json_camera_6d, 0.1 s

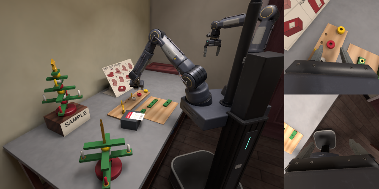R 574 -331 1253, 1 89 45, 96 -14 24, 110. L -32 -54 1305, 11 36 93, 99 6 -14, 52. Base. Camera 656, -1 -89 -45
{"right": {"position": [0.574, -0.331, 1.253], "rotation": [-0.276, -0.432, 0.859, 0.961, -0.135, 0.241], "gripper": 0.110}, "left": {"position": [-0.032, -0.054, 1.305], "rotation": [0.105, -0.933, 0.345, 0.988, 0.059, -0.140], "gripper": 0.052}, "base": [0.000, 0.000, 0.000]}

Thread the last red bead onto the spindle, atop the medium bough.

{"right": {"position": [0.574, -0.331, 1.254], "rotation": [-0.276, -0.431, 0.859, 0.961, -0.135, 0.241], "gripper": 0.110}, "left": {"position": [-0.027, -0.057, 1.348], "rotation": [0.182, -0.928, 0.324, 0.966, 0.107, -0.236], "gripper": 0.052}, "base": [0.000, 0.000, 0.000]}
